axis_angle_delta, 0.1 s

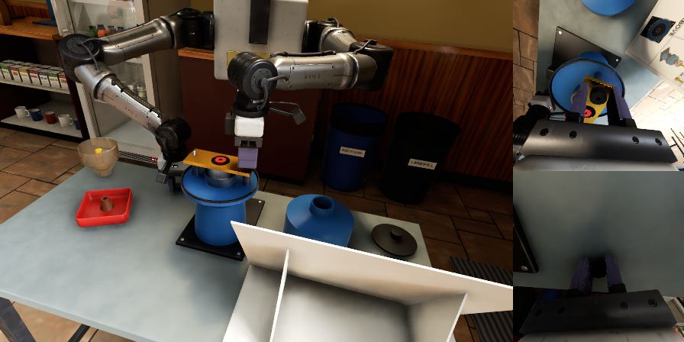R 437 -205 16, 0 0 -100, 9 -100 0, 24. L 606 5 232, 0 0 -100, 100 3 0, 32. Camera 1156 25 552, -84 0 -54, -4 100 6

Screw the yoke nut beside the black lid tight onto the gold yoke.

right position: 0.0 0.0 0.0; rotation: -0.05 -0.99 0.13 0.1; gripper: 1.4
left position: 0.0 0.0 -0.1; rotation: 0.00 0.00 1.00 28.0
